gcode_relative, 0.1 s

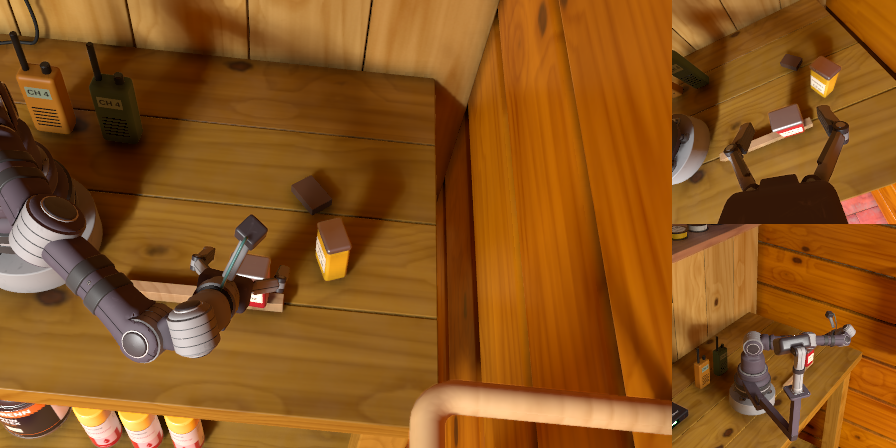R 298 99 1013, -34 71 -62, 91 42 -2, 78. Camera 617 -216 1731, -31 49 -82, 78 62 7

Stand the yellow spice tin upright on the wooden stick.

G91 G1 X3.9 Y6.4 Z3.9 A-2.7 B0.1 C-2.5 S77.9
